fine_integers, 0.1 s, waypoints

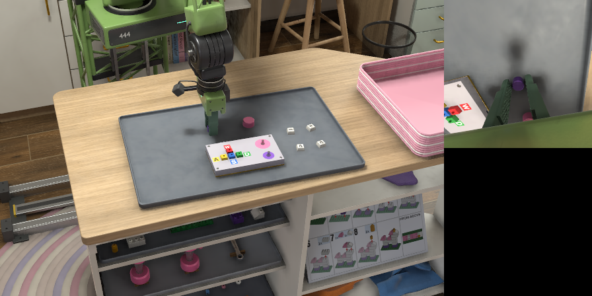R 734 -27 7, 0 0 -100, -98 20 0, 27. Base. Camera 1921 -579 1004, -70 34 -63, 44 90 0
73423,-2682,721,19858,-24329,9,2744,0,0,0

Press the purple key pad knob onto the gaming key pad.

73394,-2673,765,19997,-24287,-19,2744,47,87,0
